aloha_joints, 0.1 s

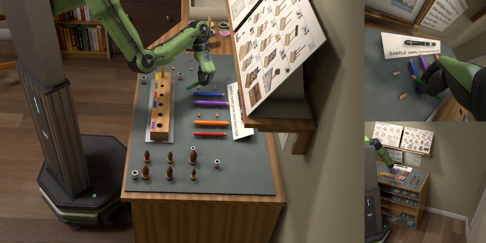R joints 10 30 93 -112 86, 405 -420 908, -14 16 -98, -13 -98 -14, 9, tips 15 34 125, 24 59 125, 7 58 125, -10 43 56. Torso joints 826. Base. Camera -595 -1321 1972, 50 51 -70, 74 -68 4
[0.166, 0.518, 1.616, -1.953, 1.503, 0.10, 0.015, 0.034, 0.125, 0.024, 0.059, 0.125, 0.007, 0.058, 0.125, -0.010, 0.043, 0.056, 0.826, 0.000, 0.000, 0.000]

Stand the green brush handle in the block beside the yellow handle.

[0.105, 0.542, 1.715, -1.946, 1.394, 0.00, 0.017, 0.052, 0.118, 0.022, 0.050, 0.123, 0.006, 0.050, 0.122, -0.010, 0.043, 0.056, 0.826, 0.000, 0.000, 0.001]
